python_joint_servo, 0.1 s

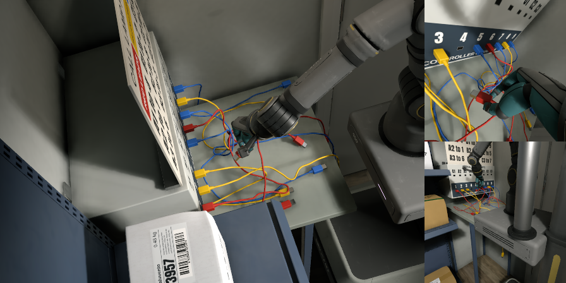R joints 15 7 20 121 -47 46 109, 457 -51 1001, 11 12 -99, 33 -94 -8, 5, tips 13 26 104, 13 49 105, 6 38 53. Torso joints 578. Base. Camera 509 484 1883, 2 -55 -84, -96 23 -17
arm.servo_j([0.269, 0.122, 0.349, 2.112, -0.816, 0.804, 1.905])
arm.gripper.move(0.005)
arm.move_thumb(0.013, 0.026, 0.104)
arm.move_index(0.013, 0.049, 0.105)
arm.move_middle(0.006, 0.038, 0.053)
torso.move(0.578)
base.move(0.000, 0.000, 0.000)

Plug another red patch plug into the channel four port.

arm.servo_j([0.194, 0.181, 0.306, 2.120, -1.088, 0.804, 2.474])
arm.gripper.move(0.000)
arm.move_thumb(0.014, 0.040, 0.099)
arm.move_index(0.015, 0.036, 0.101)
